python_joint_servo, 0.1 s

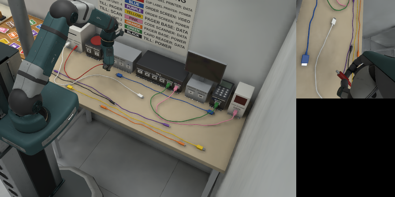R joints -89 43 89 66 125, 47 509 973, -49 10 -87, 64 -63 -44, 0, tips 18 36 105, 19 56 108, 7 46 63. Torso joints 711. Base. Camera 743 -468 2039, -27 62 -74, 88 46 6
arm.servo_j([-1.560, 0.756, 1.547, 1.144, 2.188])
arm.gripper.move(0.000)
arm.move_thumb(0.018, 0.036, 0.105)
arm.move_index(0.019, 0.056, 0.108)
arm.move_middle(0.007, 0.046, 0.063)
torso.move(0.711)
base.move(0.000, 0.000, 0.000)

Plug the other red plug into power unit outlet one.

arm.servo_j([-1.616, 0.767, 1.590, 1.006, 2.039])
arm.move_thumb(0.021, 0.054, 0.094)
arm.move_index(0.023, 0.038, 0.095)
arm.move_middle(0.007, 0.045, 0.062)
